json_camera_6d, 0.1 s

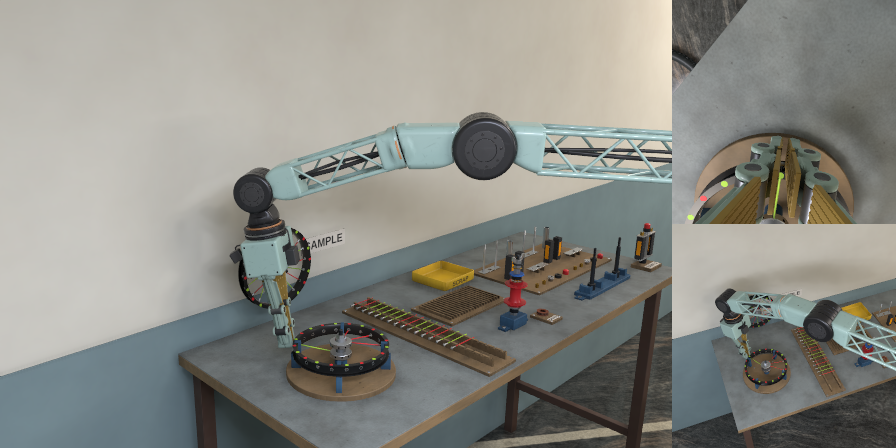R -112 252 1499, 16 96 24, 20 -27 94, 5. Base. Camera 733, 0 -96 -28
{"arm": {"position": [-0.112, 0.252, 1.499], "rotation": [-0.966, 0.100, 0.238, 0.203, -0.274, 0.940], "gripper": 0.005}, "base": [0.000, 0.000, 0.000]}

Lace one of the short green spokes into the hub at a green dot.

{"arm": {"position": [-0.109, 0.252, 1.499], "rotation": [-0.966, 0.103, 0.239, 0.203, -0.275, 0.940], "gripper": 0.000}, "base": [0.000, 0.000, 0.000]}
